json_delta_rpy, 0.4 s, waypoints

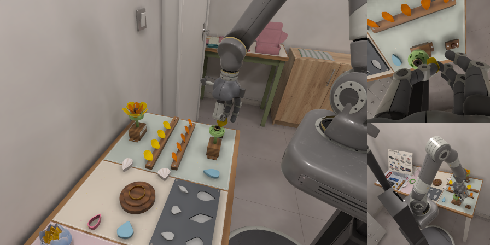R 426 -64 141, 0 0 -100, 5 -100 0, 0, tips 0 9 162, 30 46 178, 0 25 177, -30 46 178. Camera 138 591 602, 48 -67 -57, -80 -60 5

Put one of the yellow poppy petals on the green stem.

{"arm": {"position": {"x": -0.3, "y": 1.5, "z": -6.3}, "thumb": {"thumb_x": 0.0, "thumb_y": 3.1, "thumb_z": -2.3}, "index": {"index_x": 0.0, "index_y": 0.8, "index_z": 0.5}, "middle": {"middle_x": 0.0, "middle_y": -7.9, "middle_z": -2.4}, "ring": {"ring_x": 0.0, "ring_y": 0.7, "ring_z": -0.3}}}
